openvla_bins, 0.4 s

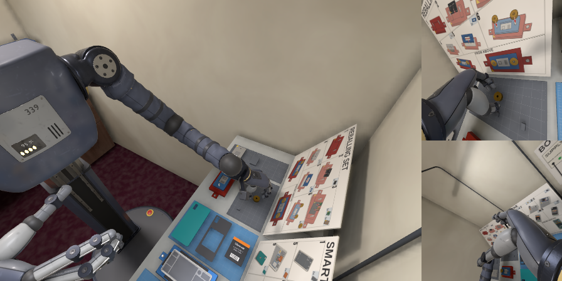R -184 107 289, 59 -59 55, 81 44 -39, 96, tips 15 -12 123, 21 106 124, 4 106 125, -13 107 122, -28 104 102. L 181 212 771, 6 71 70, -99 14 -7, 33, tips 15 -23 124, 23 -71 126, 6 -71 125, -10 -40 66, -21 -39 60. Camera 739, -5 -71 -70

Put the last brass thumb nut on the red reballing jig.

128 128 128 128 128 128 255 128 128 128 128 128 128 128 128 128 128 128 128 128 128 128 129 134 134 128 128 128 89 128 128 128 128 128 128 128 128 128 128 128 128 128 128 128
